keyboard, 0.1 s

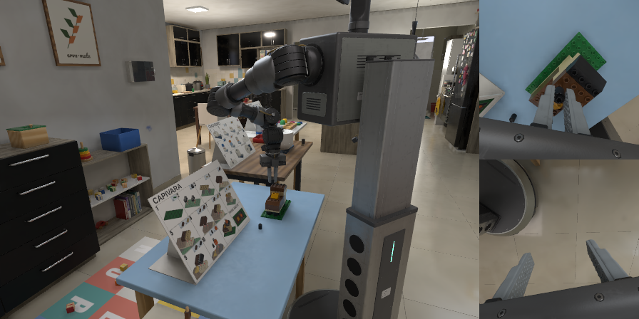R 651 477 1337, 0 100 0, 22 0 98, 74. L 137 476 1190, 0 100 0, 99 0 13, 14. Base. Camera 619, -1 30 95, 100 3 0

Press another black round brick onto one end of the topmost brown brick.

L> x14
